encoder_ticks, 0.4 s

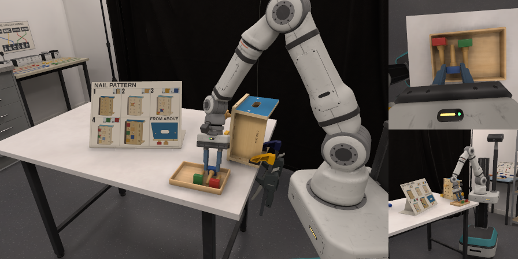R joints 35 24 125 32 43 -128, 426 -157 38, 10 37 -92, 93 -36 -5, 34. Torso joints 385. Base. Camera 492 645 570, -1 -91 -43, -100 3 -4
2443,2325,3472,2407,2539,586,34,385,0,0,2048

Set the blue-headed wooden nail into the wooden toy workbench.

2443,2319,3471,2404,2545,591,22,385,0,0,2048
